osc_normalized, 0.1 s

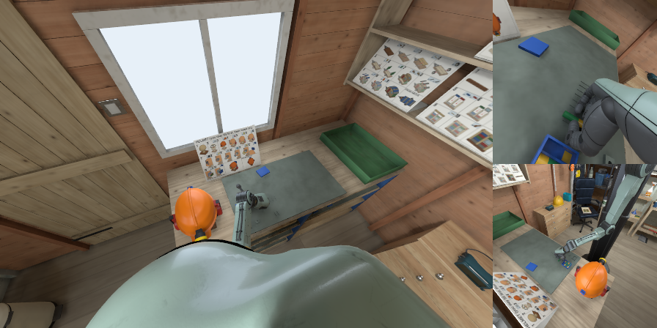R 406 -353 15, 12 8 -99, -24 -97 -11, 7, tips 22 38 129, 24 75 131, 8 53 90, -13 48 80. Base. Head -36 52. Camera 91 -44 980, 50 -36 -78, -59 -81 0

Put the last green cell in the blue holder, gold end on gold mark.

[0.000, 0.000, 0.000, 0.000, 0.000, 0.000, 0.96, 0.000, 0.009, 0.000, 0.003, -0.010, 0.000, 0.000, 0.000, 0.000, 0.000, 0.000, 0.000, 0.000, 0.000, 0.000, 0.000, 0.000]
